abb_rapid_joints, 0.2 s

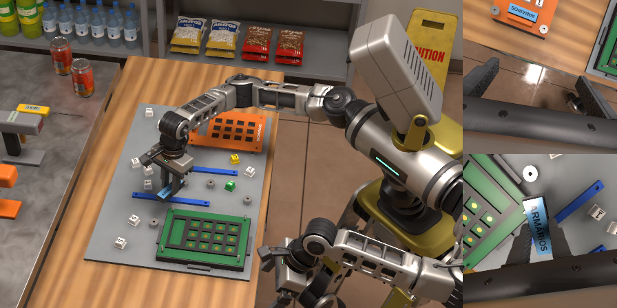R joints 59 65 -47 89 -104 97 3, 474 -410 105, 11 3 -99, 26 -97 0, 25. L joints 107 30 -92 88 -84 73 -160, 540 64 234, 33 -27 -90, -64 -77 0, 110. Torso joints 413. Base. Camera 1146 654 1472, -45 -55 -70, -79 61 3
T_ROB_R: MoveAbsJ [59.2,64.6,-47.1,89.1,-103.6,97.3,3.1], vmax, fine, tool0;
T_ROB_R: g_MoveTo 25.0;
T_ROB_L: MoveAbsJ [107.1,30.3,-92.4,88.4,-83.9,72.5,-160.0], vmax, fine, tool0;
T_ROB_L: g_MoveTo 110.0;
Set_torso [413.5];
Set_base [0.0,0.0,0.0];

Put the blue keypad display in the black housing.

T_ROB_R: MoveAbsJ [62.2,56.3,-49.9,86.2,-105.3,98.2,-10.9], vmax, fine, tool0;
T_ROB_R: g_MoveTo 0.0;
Set_base [-0.3,0.1,0.0];
